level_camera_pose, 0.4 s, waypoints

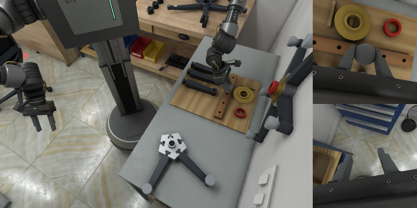R -532 711 360, 2 82 -57, -100 0 -3, 56. L 328 796 612, 48 84 -25, -47 0 -88, 40. Camera 884, -6 83 55, 100 7 0
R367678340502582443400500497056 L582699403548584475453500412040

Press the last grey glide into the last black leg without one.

L568697407548584475453500412028
